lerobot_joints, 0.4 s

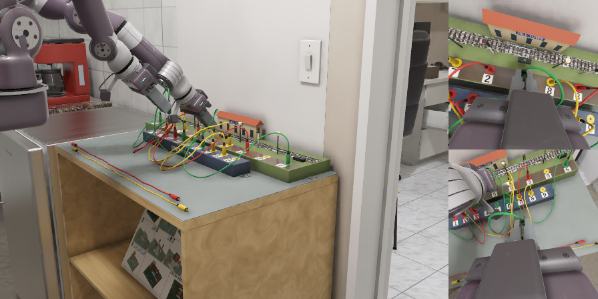R joints -25 -11 73 95 -124 25 151, 453 -96 184, 67 -8 -74, -12 -99 0, 9. L joints -23 55 44 35 -67 19 85, 672 3 86, 66 4 -75, 5 -100 -1, 10. Torso joints 821. Base. Camera -167 -1174 408, 58 77 -27, 80 -61 -1
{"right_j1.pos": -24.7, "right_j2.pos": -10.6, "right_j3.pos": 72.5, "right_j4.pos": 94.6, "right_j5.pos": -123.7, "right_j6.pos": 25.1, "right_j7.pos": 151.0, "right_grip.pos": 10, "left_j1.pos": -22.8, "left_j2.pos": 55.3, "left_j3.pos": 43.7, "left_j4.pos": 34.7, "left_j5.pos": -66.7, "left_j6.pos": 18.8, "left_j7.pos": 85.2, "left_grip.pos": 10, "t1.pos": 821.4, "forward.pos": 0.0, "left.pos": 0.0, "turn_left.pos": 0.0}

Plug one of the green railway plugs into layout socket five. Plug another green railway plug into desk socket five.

{"right_j1.pos": -24.6, "right_j2.pos": -10.7, "right_j3.pos": 72.7, "right_j4.pos": 94.6, "right_j5.pos": -123.9, "right_j6.pos": 25.1, "right_j7.pos": 151.1, "right_grip.pos": 0, "left_j1.pos": -22.9, "left_j2.pos": 56.1, "left_j3.pos": 44.0, "left_j4.pos": 33.8, "left_j5.pos": -67.1, "left_j6.pos": 18.8, "left_j7.pos": 85.6, "left_grip.pos": 0, "t1.pos": 821.3, "forward.pos": 0.0, "left.pos": -0.2, "turn_left.pos": 0.0}
